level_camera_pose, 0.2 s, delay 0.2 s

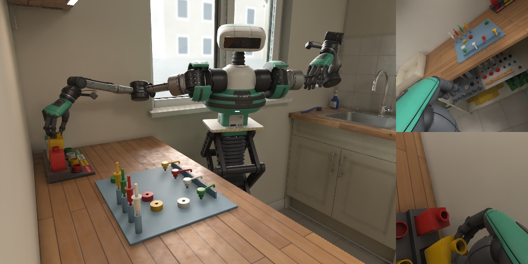R -557 279 1017, -22 97 4, -28 -3 -96, 18, tips 16 31 124, 24 64 125, 7 64 125, -10 42 56, -22 42 51. L 491 101 1143, 0 100 0, 75 0 66, 96, tips 15 12 123, 21 -106 124, 4 -106 125, -13 -107 122, -28 -104 102. Base. Camera 438, 0 26 97, 100 0 0
R361570504478597504472497404018t500500500i500500500m500500500r500500500l500500500 L623525536500600500575500566096t500500500i500500500m500500500r500500500l500500500 B500500500

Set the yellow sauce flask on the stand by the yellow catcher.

R361573504477597503475497403003t502525491i497487496m500488495r499499501l501499501
